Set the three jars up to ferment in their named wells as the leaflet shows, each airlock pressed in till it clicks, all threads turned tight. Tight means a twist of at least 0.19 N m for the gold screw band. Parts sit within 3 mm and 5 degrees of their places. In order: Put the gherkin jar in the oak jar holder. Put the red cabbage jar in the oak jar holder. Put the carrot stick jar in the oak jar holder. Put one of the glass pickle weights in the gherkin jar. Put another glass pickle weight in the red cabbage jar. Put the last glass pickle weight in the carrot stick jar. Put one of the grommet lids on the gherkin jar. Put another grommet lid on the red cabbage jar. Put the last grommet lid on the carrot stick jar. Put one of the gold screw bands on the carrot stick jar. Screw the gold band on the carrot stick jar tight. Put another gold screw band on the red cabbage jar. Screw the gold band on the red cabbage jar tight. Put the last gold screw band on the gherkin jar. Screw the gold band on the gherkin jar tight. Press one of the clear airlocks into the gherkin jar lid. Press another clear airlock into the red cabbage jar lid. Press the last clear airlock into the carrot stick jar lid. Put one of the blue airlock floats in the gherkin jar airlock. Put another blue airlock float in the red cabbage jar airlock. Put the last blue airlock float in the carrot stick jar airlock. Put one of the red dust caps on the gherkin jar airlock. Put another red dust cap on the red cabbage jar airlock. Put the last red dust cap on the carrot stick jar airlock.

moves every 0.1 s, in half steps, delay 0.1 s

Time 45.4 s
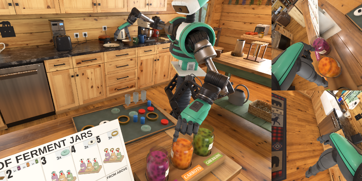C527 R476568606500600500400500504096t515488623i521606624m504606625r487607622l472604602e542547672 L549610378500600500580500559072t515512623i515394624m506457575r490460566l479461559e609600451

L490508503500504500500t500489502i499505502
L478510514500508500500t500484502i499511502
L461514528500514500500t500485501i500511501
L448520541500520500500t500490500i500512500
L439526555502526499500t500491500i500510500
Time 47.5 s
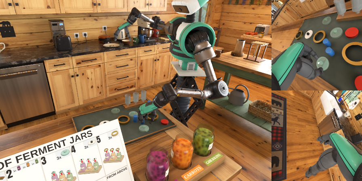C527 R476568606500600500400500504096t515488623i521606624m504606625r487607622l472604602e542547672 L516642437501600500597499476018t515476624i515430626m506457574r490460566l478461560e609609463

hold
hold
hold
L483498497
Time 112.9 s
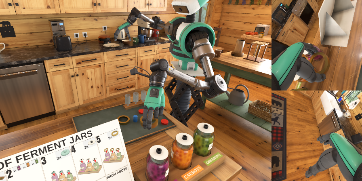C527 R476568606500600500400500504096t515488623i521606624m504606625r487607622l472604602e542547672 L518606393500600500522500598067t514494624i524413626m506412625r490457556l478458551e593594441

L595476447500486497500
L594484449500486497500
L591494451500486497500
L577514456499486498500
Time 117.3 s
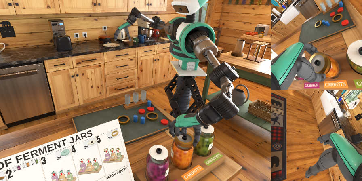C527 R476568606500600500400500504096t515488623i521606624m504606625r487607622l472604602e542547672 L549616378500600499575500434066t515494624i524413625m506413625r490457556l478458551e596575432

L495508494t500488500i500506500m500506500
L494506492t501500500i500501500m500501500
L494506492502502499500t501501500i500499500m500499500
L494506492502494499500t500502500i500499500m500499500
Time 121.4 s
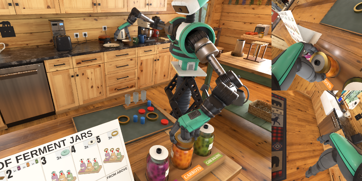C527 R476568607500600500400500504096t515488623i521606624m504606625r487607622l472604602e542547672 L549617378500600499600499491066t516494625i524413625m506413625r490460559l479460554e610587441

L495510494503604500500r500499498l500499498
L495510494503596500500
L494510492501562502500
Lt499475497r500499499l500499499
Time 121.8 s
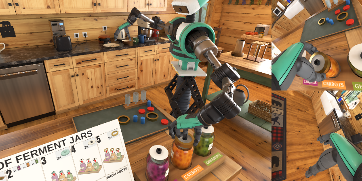C527 R476568607500600500400500504096t515488623i521606624m504606625r487607622l472604602e542547672 L549617378500600500578500437066t516494625i524413625m506413625r490459557l478459552e599577433

hold
hold
L495510494r500499499l500500499
Lt499482499i499511500m500510499
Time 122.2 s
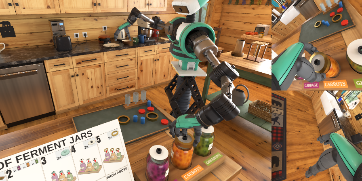C527 R477568607500600500400500504096t515488623i521606624m504606625r487607622l472604602e542547672 L549617378499600500575500434066t516493624i524412625m506412625r490458557l478458551e596574431

L495508494t500494500i500504500m500503500l501500500
L494506495t500501500i500499500m500499500r500501501l500500501
Lt500501500i500499500m500499500
L494506495502494499500t500501500i500498500m500498500
L494504495502462499500t500502500i500498500m500498500
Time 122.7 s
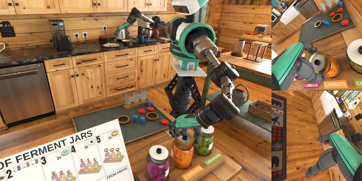C527 R476568606500600500400500504096t515488623i521606624m504606625r487607622l472604602e542547672 L549617378500600500575500434070t517496624i525411625m506411625r490458557l478458552e596575431

L495504496500424500500t500504500i500496500m500496500e580560545
L499504498500402500500i500498500m500498500
L502502499500398500500m500499500
L499504498500398500500t499500500i499500500r500501502l500500501
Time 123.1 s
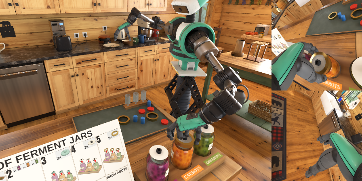C527 R476568606500600500400500504096t515488623i521606624m504606625r487607622l472604602e542547672 L549617377500600500598500481077t517500624i525407625m506407626r490458557l478458552e609587441

L496504498500400500500r500501506l501502503
L493504498500400500500l501501503
L494506499500400500500l501502505
L494506499500398500500r500500502
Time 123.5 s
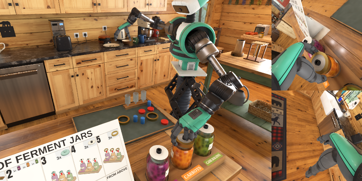C527 R477568606500600500400500504096t515488623i521606624m504606625r487607622l472604602e542547672 L549616377500600500590500543077t516499624i524407625m506407626r490459562l478460554e616593448

L494506499500398500500r500500502l501501503
L493506498502400499500t499500500r500500502l500500502
L494508499502406499500r500500502
L493506498500438500500l500500501
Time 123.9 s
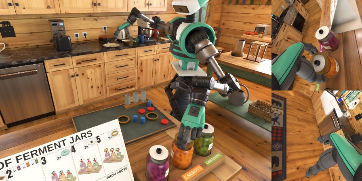C527 R477568606500600500400500504096t515488623i521606624m504606625r487607622l472604602e542547672 L549616378499600500531500595077t515499624i524407625m506407626r490459565l479461559e613598452

L495506496500474497500
hold
hold
L497504500t500497500i500503500m500503500
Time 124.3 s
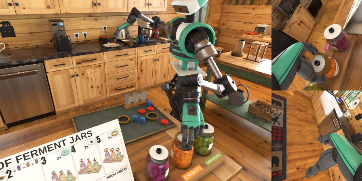C527 R476568606500600500400500504096t515488623i521606624m504606625r487607622l472604602e542547672 L549616378500600499512500599077t515499624i524407625m506407626r490459566l479461560e612598451

Lt500495500i500505500m500505500
L494506499t500495500i500505500m500505500
L496510498501508502500t500495500i500505500m500505500
L496510498501540502500i500502500m500502499
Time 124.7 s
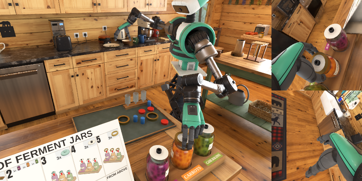C527 R476568606500600500400500504096t515488623i521606624m504606625r487607622l472604602e542547672 L549616378501600500512500599070t515496624i524411625m506411626r490459566l479461560e612598451

L496508498502578499500t501487500i500506500m500505499r500500498l500500498
L498508497502598499500t501479499i499510500m500510499r500500497l501500497
L498508497501602502500t502476498i499512500m500512499
L496508495501602502500t501476498i499514500m500513499r500500497l501499497
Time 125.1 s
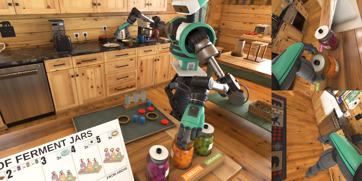C527 R477568606500600500400500504096t515488623i521606624m504606625r487607622l472604602e542547672 L549617378501600500555499584067t515494624i524411625m506412625r490459564l479461558e616597452

L496508495501602502500r500500497
L496508495501602502500l500500498
L498508494501602502500t501475498r500500497l500500498
L496510495503602500500
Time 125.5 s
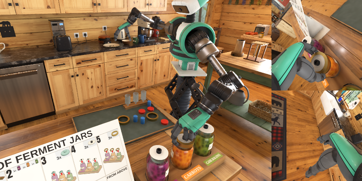C527 R477568606500600500400500504096t515488623i521606624m504606625r487607622l472604602e542547672 L549617378501600500596499527066t515494624i524412625m505413625r490459561l479460555e615591446

L495510494503602500500r500499497l500499498
L495510494503602500500
L495512494501596502500
L495512494500562500500r499499499l500499499
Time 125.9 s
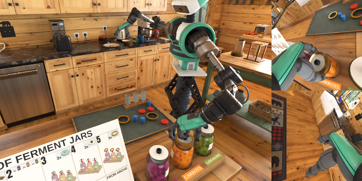C527 R477568607500600500400500504096t515488623i521606624m504606625r487607622l472604602e542547672 L549617378500600500586500449066t516493625i524412625m506413625r491459557l479460552e599576433

L495510494502526499500
hold
hold
L495508494t499482499i499510500m501509499r500499499
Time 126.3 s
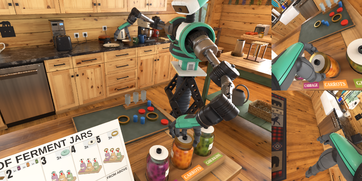C527 R476568607500600500400500504096t515488623i521606624m504606625r487607622l472604602e542547672 L549617378500600500574500433066t516493625i524412625m506413625r490458557l478459551e596574431

Lt500494500i500504500m500503500
L494506495t500501500i500499500m500499500r500501500
L494506495500494500500t500501500i500499500r500501501
L495506496500460500500t500501500i500498500m500498500
L498504497502424499500t500502500i500498500m500498500e583558546
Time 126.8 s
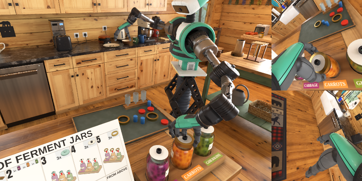C527 R476568606500600500400500504096t515488623i521606624m504606625r487607622l472604602e542547672 L549617378500600500575500434070t516496624i524410625m506411625r490458557l478459551e597574431

L500504497502402499500t500503500i500497500m500496500
L499502498500398500500
L496502498498398501500r500500503l500501503
L496504498498398501500r500501504
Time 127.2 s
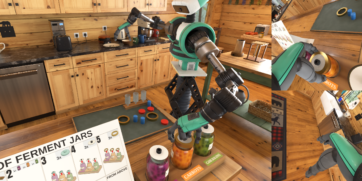C527 R477568606500600500400500504096t515488623i521606624m504606625r487607622l472604602e542547672 L549617377501600500600499499077t515499624i524407625m506407625r490458557l478459552e613588443

L496504498500398500500l501503504
L494506499500400500500r500502504l501501505
L494506499500400500500
L494506499500400500500r500500502
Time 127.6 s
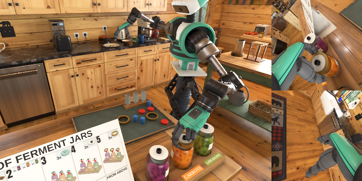C527 R477568606500600500400500504096t515488623i521606624m504606625r487607622l472604602e542547672 L549617378500600500576500566077t515499624i524407625m506407625r490460563l479461557e618595451

L493506498502398499500r500500502l500500502
L493506498502404499500
L495506496500438500500r500500502e494506502
Lr500499501
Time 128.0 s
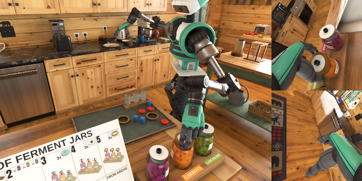C527 R476568606500600500400500504096t515488623i521606624m504606625r487607622l472604602e542547672 L549617378499600500517500599077t515500624i524407625m506407625r490461565l479461560e614597451

hold
L496506498502500499500
hold
hold
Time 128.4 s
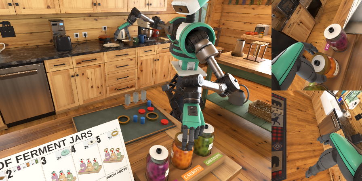C527 R477568606500600500400500504096t515488623i521606624m504606625r487607622l472604602e542547672 L549617378500600499513501599077t515500624i524407625m506407625r490460566l479461560e614597450

L494504499t500497500i500503500m501503500
Lt500495500i500505500m501505500
Lt499495500i500505500m500505500
L496506498t499495500i500505500m500505500
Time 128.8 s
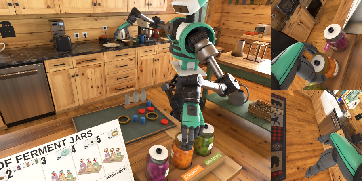C527 R476568606500600500400500504096t515488623i521606624m504606625r487607622l472604602e542547672 L549617378500600500513500599072t516497624i524410625m507410625r490460566l479461560e614596450

Lt500499500i500501500m500501500
L496506498t500485500i499507500m500507499r500500499l500500498
L496512498t501470497i499514500m500514498r500500497
L496516498502506499500t502459492i498520498m499520496l501500497
L498516497502540499500r500500497
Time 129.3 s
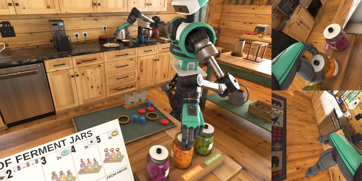C527 R476568606500600500400500504096t515488623i521606624m504606625r487607622l472604602e542547672 L549617378500600499513501599066t515493624i524413625m506412625r490460564l478461558e614597450

L498516494502578499500t503460492i498522498m500521496r500500497l501499497
L500516493503598500500r500500497
L498516491503602500500r500500497l500500498
L498516491501602502500r500500497l500500498
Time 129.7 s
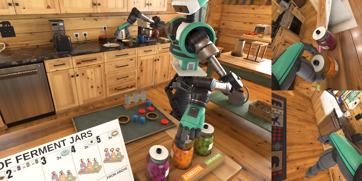C527 R477568607500600500400500504096t515488623i521606624m504606625r487607622l472604602e542547672 L549617378500600500562500579065t516493625i524413625m506413625r490460560l479460555e618595451

L497516490501602502500
L497516490501602502500t501459491r500499498l500499498
L497516490501602502500
L496516491500604500500
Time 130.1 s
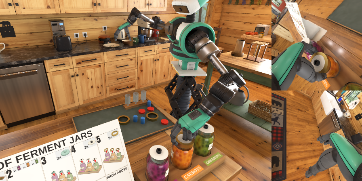C527 R477568607500600500400500504096t515488623i521606624m504606625r487607622l472604602e542547672 L549617377500600500600500510065t520494625i523413625m506414625r490459557l479459552e614587443

L496516491502604499500t496459491i499521498r499499499l500499499
L496518491502604499500
L494518492503598500500t493459491r500499499
L494518492503564500500
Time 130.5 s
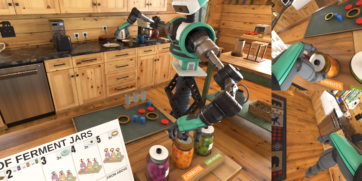C527 R477568607500600500400500504096t515488623i521606624m504606625r487607622l472604602e542547672 L549617377500600499586500450065t521493624i523413625m505414625r490458556l478458551e603578434

L494518492502528499500t491459491i500521498m501518497r500498499
hold
Lt489459491
L497518492500504500500
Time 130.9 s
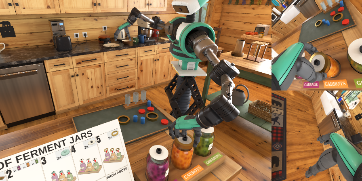C527 R477568607500600500400500504096t515488623i521606624m504606625r487607622l472604602e542547672 L549617377500600500576500434065t519493624i524413625m506414625r490457556l478458551e595572431

Lt494469495i500516499m501514498
L494514492t497489500i500505500m500505500
L497512492t500501500i500499500m500499500
L497510492t500501500i500499500
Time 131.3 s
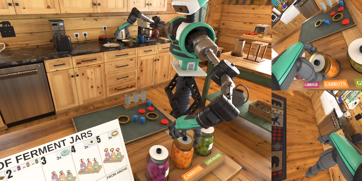C527 R477568607500600500400500504096t515488623i521606624m504606625r487607622l472604602e542547672 L548617377500600500575500434067t520495624i524413625m505413625r490457556l478458551e596573431

L497508492t499501500i500498500m500498500
L495506494t500501500i500498500m500498500
Lt499505500i500495500m500495500r500501501l500501501
L494504495t498509500i499491500m501489500r500501502l500500503
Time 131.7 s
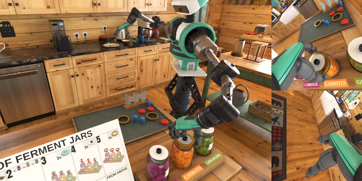C527 R476568606500600500400500504096t515488623i521606624m504606625r487607622l472604602e542547672 L549617376500600500575500433072t520497624i524409625m505410625r490457556l478458551e595572431

L494500495t497508500i500491500r500502506l500501504
L494486495t497504500i500496500m501496500r500501504l501503504
L492472499i500501500r500501506l501502504
L477462517500496500500m500501500r500501505l501501504
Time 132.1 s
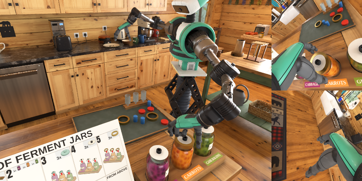C527 R476568606500600500400500504096t515488623i521606624m504606625r487607622l472604602e542547672 L549614377500600500575500433090t516505624i524401625m506401625r490459562l479461557e596572430

L460462540500490500500t499499500r500501503e547526517
L443474561502486499500r500500502
L431488575502484499500
L424502583503484500500
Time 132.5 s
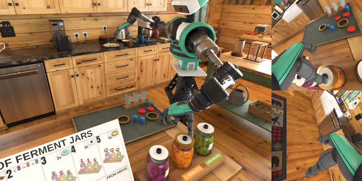C527 R477568606500600500400500504096t515488623i521606624m504606625r487607622l472604602e542547672 L539607389501600499580499440088t515505624i523402625m506401625r490460566l479461559e602577433

L423510584501484502500
L423518584501486502500e532538526
L423524584502488503500e527530523
L424530583504488502500
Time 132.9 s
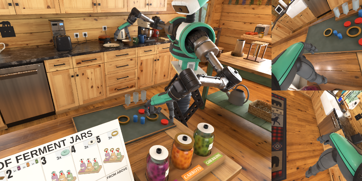C527 R476568606500600500400500504096t515488623i521606624m504606625r487607622l472604602e542547672 L526609404501600499585499448088t515504624i523402625m506401625r490459566l479461559e604582436

L423534581503488500500
L423540581501488502500
L425544580501490502500
L426550579501492502500
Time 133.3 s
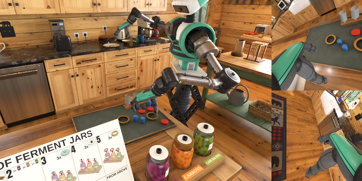C527 R476568606500600500400500504096t515488623i521606624m504606625r487607622l472604602e542547672 L512615421501600499590499456088t515505624i523402625m506401625r490459566l479461559e603584437

L428554578502492503500
L428558578502492503500e499512506
L430562576501494502500
L430566574501494502500
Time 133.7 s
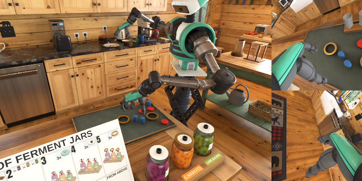C527 R477568606500600500400500504096t515488623i521606624m504606625r487607622l472604602e542547672 L498625437501600500592499461088t515505624i523402625m506401625r490459566l479461559e599585436

L432570572
L439570562502496503500
L451566548
L470556530501498502500
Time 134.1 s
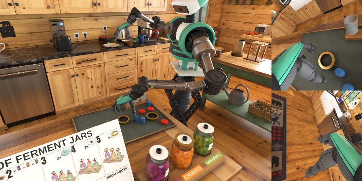C527 R476568606500600500400500504096t515488623i521606624m504606625r487607622l472604602e542547672 L487638450501600500593499464088t515505624i523402625m506401625r490459566l479461559e589586435

L484546512
L491530502
hold
hold
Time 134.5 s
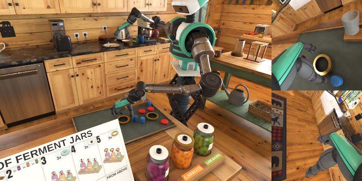C527 R477568606500600500400500504096t515488623i521606624m504606625r487607622l472604602e542547672 L485644453500600500593500464088t515505624i523402625m506401625r490459566l479461559e586590438

hold
L492522499t500495500i500506500m500505500
L492536499
L493540498t500495500i500505500m500505500
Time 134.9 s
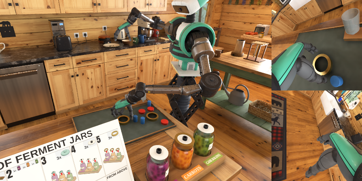C527 R476568606500600500400500504096t515488623i521606624m504606625r487607622l472604602e542547672 L485647454500600500593500464082t515502625i523406625m506404625r490459566l479461559e586591438

L494532495t500495500i500505500m500505500
L495522496t499495500i500505500m500505500
Lt500495500i500505500m500505500
Lt500501500i500501500m500505500
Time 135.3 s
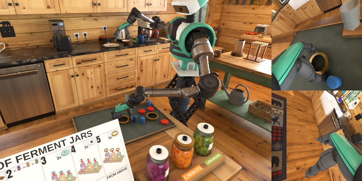C527 R476568606500600500400500504096t515488623i521606624m504606625r487607622l472604602e542547672 L484651453500600500593500464071t515496624i523411625m506410625r490459566l479461559e585593440

Lt500501500m500505500
Lt500497500i500502500m500501500
Lt500488500i500505500m500502500r500500498l500500499
Lt501482499i500508500m500505499r500500497l500500497
L495504496t501482499i500508500m500507499l501500497
L494488495500496500500t501482499i499510500m500509499r500500497l501499497
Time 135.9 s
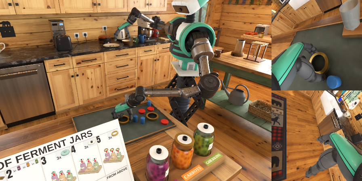C527 R477568606500600500400500504096t515488623i521606624m504606625r487607622l472604602e542547672 L485651453500600500593500464067t515494624i524412625m506412625r490459563l479461557e585593440

L491468492500490500500i499511500r500500497
L487446482502482499500r500500497l500500498
L482430469502472499500r500500497l500500498
L478420454502466499500
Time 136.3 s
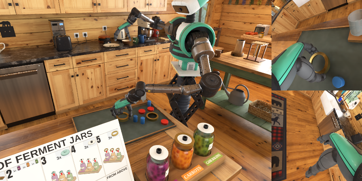C527 R476568606500600500400500504096t515488623i521606624m504606625r487607622l472604602e542547672 L484642451500600500596500473067t515494624i524413625m506413625r490460560l479461554e586591438

L477416445500464500500i499510500r500499497l500499498
L477414438500462500500
L479412434502462499500
L484414430502464499500r499499499l500499499
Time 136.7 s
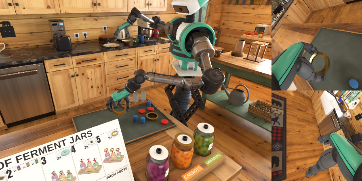C527 R476568606500600500400500504096t515488623i521606624m504606625r487607622l472604602e542547672 L481623440499600500600501500067t515494624i524413625m506413625r491459557l479460552e585584434

L490416428499466498500
L496420426499466498500
L500420423502468499500
L509424421502468499500
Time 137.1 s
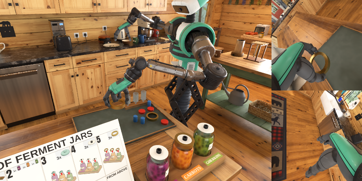C527 R476568606500600500400500504096t515488623i521606624m504606625r487607622l472604602e542547672 L482603422499600501596500528067t515494624i524413625m506413625r490458556l478459551e583575431

L518428420499468498500
L527434418499470498500
L534440415499470498500
L543448414500472497500e521514505
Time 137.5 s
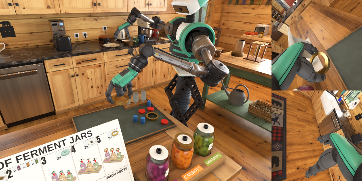C527 R476568606500600500400500504096t515488623i521606624m504606625r487607622l472604602e542547672 L487589408499600500589501546067t515494624i524413625m506413625r490458556l478459551e584572430

L552458412500472497500e522518506
L558470410499474498500e523526508
L564484408499474498500
L567502409500474497500
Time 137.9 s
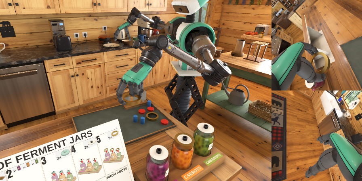C527 R476568606500600500400500504096t515488623i521606624m504606625r487607622l472604602e542547672 L500580390499600500577501563067t515494624i524413625m506413625r490458556l478459551e586571429

L567516409500476497500
L562536412499476498500
L557556416499478498500
L547578426499478498500
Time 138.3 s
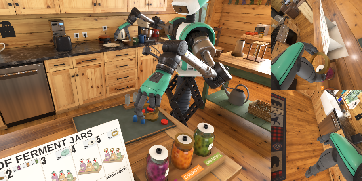C527 R476568606500600500400500504096t515488623i521606624m504606625r487607622l472604602e542547672 L514583373499600501565500576067t515494624i524413625m506413625r490458556l478459551e588575431

L537592438499480498500
L522596456499482498500e528546524
L510590473499486498500e527540523
L499572488499492498500e523534521
